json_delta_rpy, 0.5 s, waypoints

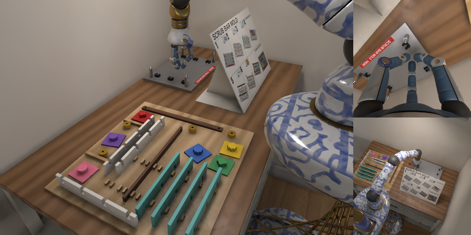R 621 -188 102, 1 0 -100, 93 37 1, 9, tips 0 -13 147, 11 6 146, -11 6 146. Base. Camera 170 639 522, 40 -70 -59, -87 -48 -2

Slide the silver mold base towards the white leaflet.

{"arm": {"position": {"x": -2.9, "y": 0.1, "z": -50.9}, "rotation": {"roll": 0.1, "pitch": 0.2, "yaw": 0.3}, "thumb": {"thumb_x": 0.0, "thumb_y": 0.6, "thumb_z": 0.1}, "index": {"index_x": 0.3, "index_y": 0.3, "index_z": 0.2}, "middle": {"middle_x": -0.2, "middle_y": 0.3, "middle_z": 0.1}}, "base": {"forward": -0.2, "left": -0.1, "turn_left": 0.0}}
